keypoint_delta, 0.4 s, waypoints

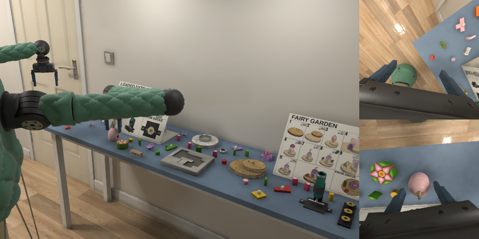R -353 726 1696, 0 100 0, -91 0 42, 72. L -770 523 1875, 0 100 0, 99 0 16, 110. Base. Camera 795, 1 36 93, 100 -2 0

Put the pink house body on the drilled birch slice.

R501536500499501500499501500 L500500500500500500500500500 B500500500
